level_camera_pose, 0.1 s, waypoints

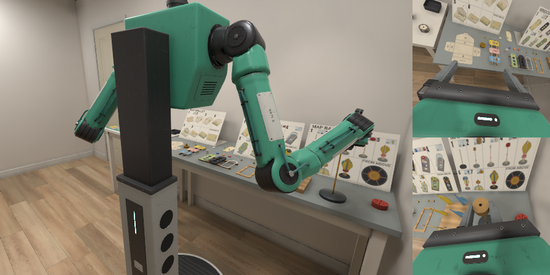R 595 250 839, 36 57 74, 90 1 -44, 35. L -421 199 1342, 61 61 51, 72 -15 -67, 110. Base. Camera 500, 1 26 97, 100 -2 0
R649562460536557574590501456035 L395550585561561551572485433110 B500500500

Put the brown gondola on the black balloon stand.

R649564460537557574590500456025
